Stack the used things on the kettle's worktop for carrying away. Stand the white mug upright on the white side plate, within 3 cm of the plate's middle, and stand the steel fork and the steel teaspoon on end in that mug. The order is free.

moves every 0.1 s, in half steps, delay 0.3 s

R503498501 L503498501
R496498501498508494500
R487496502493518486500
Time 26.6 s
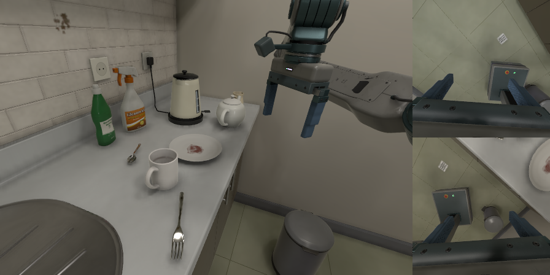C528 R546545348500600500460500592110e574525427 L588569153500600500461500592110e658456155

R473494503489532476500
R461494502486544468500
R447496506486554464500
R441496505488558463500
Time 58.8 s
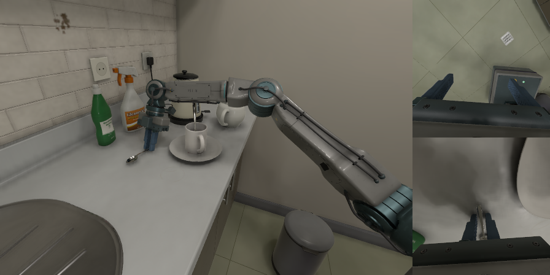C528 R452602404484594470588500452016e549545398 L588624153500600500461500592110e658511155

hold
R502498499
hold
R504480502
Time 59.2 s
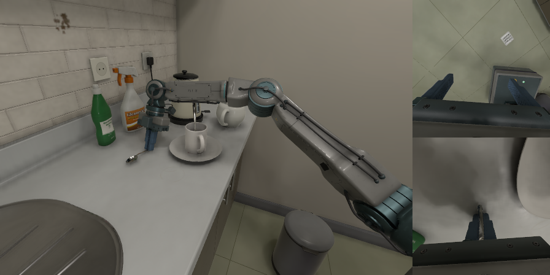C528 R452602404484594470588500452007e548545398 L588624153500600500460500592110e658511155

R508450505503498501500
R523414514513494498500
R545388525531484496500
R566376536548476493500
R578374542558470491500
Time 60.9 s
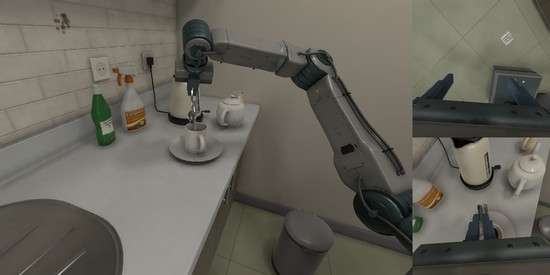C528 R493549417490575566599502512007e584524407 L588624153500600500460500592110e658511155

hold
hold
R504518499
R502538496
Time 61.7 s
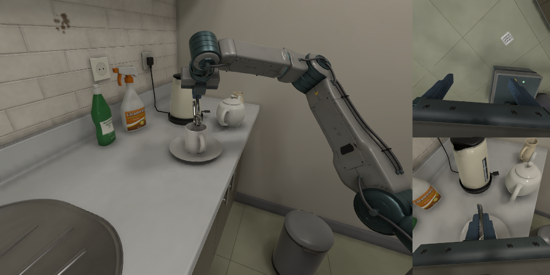C528 R494555416490572569599501514007e584529410 L588624153500600500460500592110e658511155

R504564488
R505554490
R503540493
R503528493
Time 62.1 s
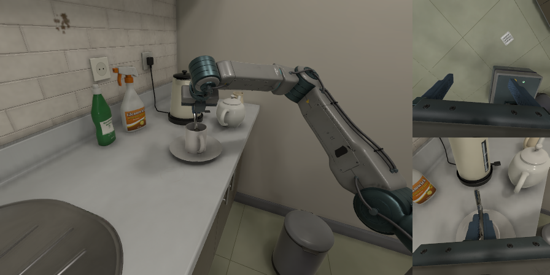C528 R495568414489572569599502514007e581539416 L588624153500600500460500592110e658511155

R502514496
hold
hold
R504498499
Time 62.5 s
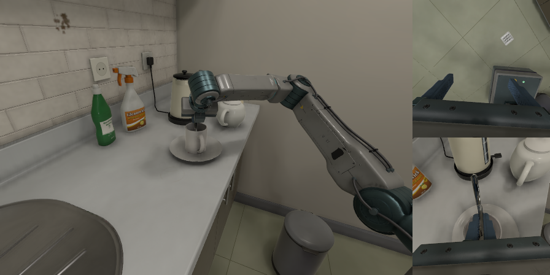C528 R495574413489572569599502514007e580544419 L588624153500600500460500592110e658511155

hold
hold
R503496501500500500523
hold
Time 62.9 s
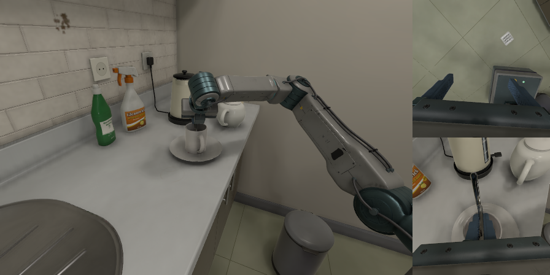C528 R495575413489572569599502514007e580545419 L588624153500600500460500592110e658511155

hold
hold
hold
hold
R503494498
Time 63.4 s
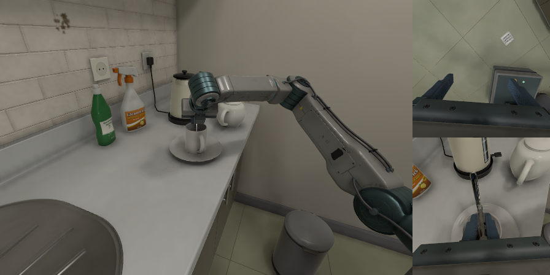C528 R495574413489572569599502514030e580545419 L588624153500600500460500592110e658511155

R503476491
R505454482
R507426471
R509410463
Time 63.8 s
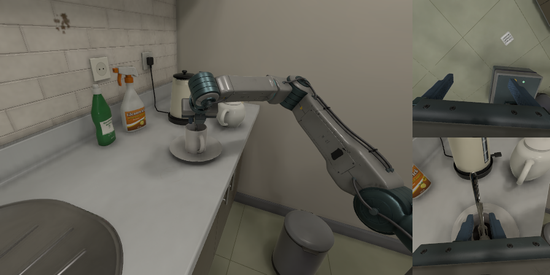C528 R495574413489572569599502514030e580544418 L588624153500600500460500592110e658511155

R510398460
R510394457
R510394460
R510400460
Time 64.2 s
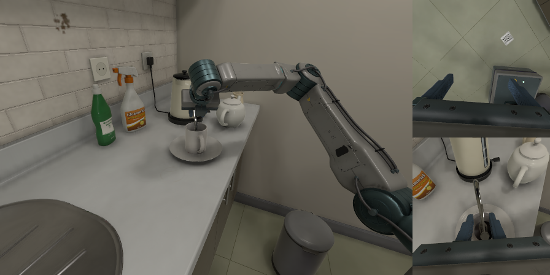C528 R496563408490572569599501514030e583527409 L588624153500600500460500592110e658511155

R509410466
R507426471
R505452482
hold
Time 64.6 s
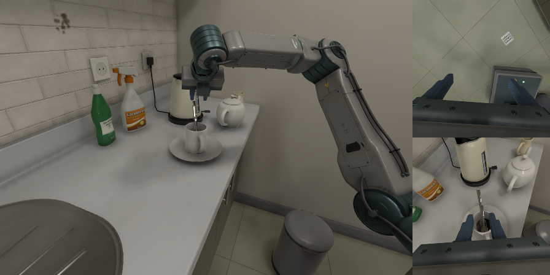C528 R497545401489572569599502514030e587512395 L588624153500600500460500592110e658511155

hold
hold
hold
R503496501
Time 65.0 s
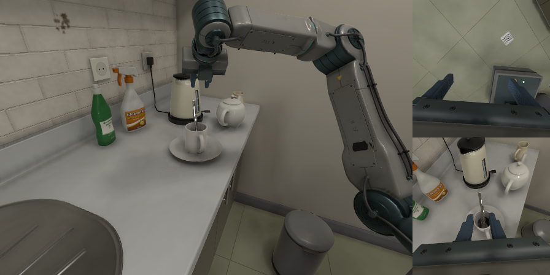C528 R497537398489572569599502514030e588508391 L588624153500600500460500592110e658511155

hold
hold
hold
hold
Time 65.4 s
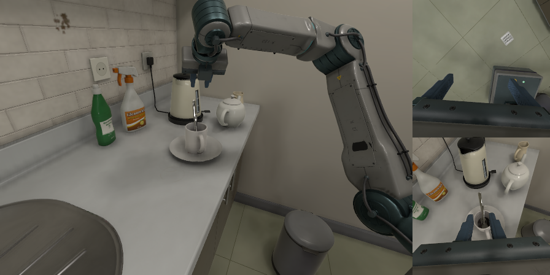C528 R497537398489572569599502514030e588508391 L588624153500600500460500592110e658511155

hold
hold
hold
hold
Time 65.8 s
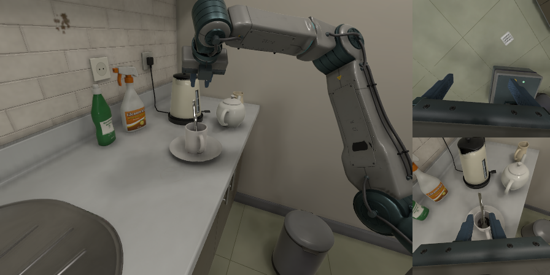C528 R497537398489572569599502514030e588508391 L588624153500600500460500592110e658511155

done
